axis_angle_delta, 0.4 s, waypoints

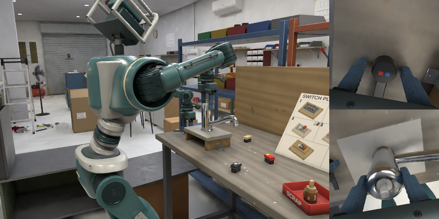R 487 21 995, 0 -1 -100, -10 -99 1, 54. L 506 223 818, 0 0 -100, -10 -100 0, 58. Base. Camera -336 -986 1232, 49 85 -19, 87 -50 -3

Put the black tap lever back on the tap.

right position: 0.0 0.0 -1.3; rotation: -0.98 -0.17 0.05 0.1; gripper: 4.4
left position: 0.0 0.0 0.1; gripper: 0.3
base: 0.0 0.0 0.0
